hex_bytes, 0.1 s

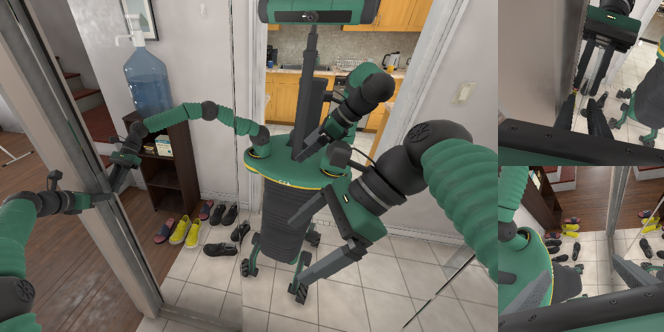R 97 355 252, -58 81 -1, 2 3 100, 110. L -540 546 601, 11 59 80, 99 0 -14, 22. Base. Camera 1548, 0 56 83, 100 0 0

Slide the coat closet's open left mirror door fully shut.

80A7FD8058008008000007DF7F77AD800800800C53800800800
